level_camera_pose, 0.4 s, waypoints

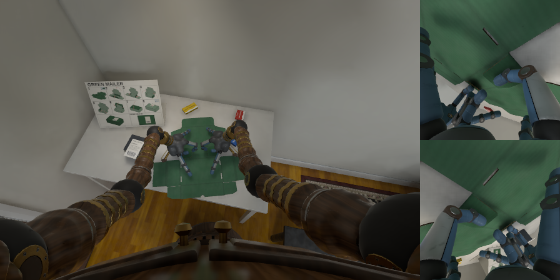R -10 1106 531, -56 83 -5, -83 -56 -7, 29, tips 0 -24 164, 145 0 159, 0 24 163, -145 0 159. L -113 1105 521, 56 83 4, -82 56 -7, 28, tips 0 24 164, 146 0 157, 0 -24 163, -143 0 160. Base. Camera 1140, 0 88 48, 100 0 0
R498777383444583495417444493029t500500500i500500500m500500500r500500500 L472776380556583504418556493028t500500500i500500500m500500500r500500500 B500500500

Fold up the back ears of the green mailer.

R507763382464593497407464492031t500499500i502500499r498500499 L462763378536593503407536492030t500501500i501500500m500501500r496500497
